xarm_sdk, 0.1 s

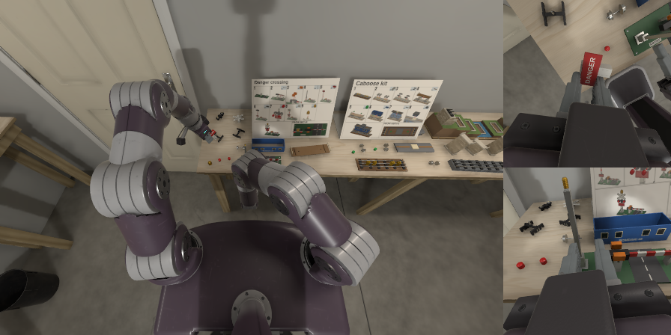R 495 14 76, 98 2 -20, 4 -100 9, 24. L 543 195 182, 20 -18 -96, -67 -75 0, 20. Base. Head 0 60. Camera 9 2 859, 50 0 -87, 0 -100 0
right.set_servo_cartesian([494.6, 13.8, 76.4, 155.0, -77.4, 26.6])
right.set_gripper_position(216)
left.set_servo_cartesian([542.7, 194.9, 181.9, 179.8, -15.4, -41.6])
left.set_gripper_position(180)
base.move(0.0, 0.0, 0.0)
head.move(0.1, 60.2)

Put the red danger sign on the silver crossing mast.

right.set_servo_cartesian([495.9, -1.0, 87.3, 158.2, -68.8, 26.6])
left.set_servo_cartesian([540.5, 184.7, 184.0, 188.2, -17.2, -46.7])
left.set_gripper_position(2)
base.move(0.0, 0.1, 0.0)
head.move(0.2, 60.1)
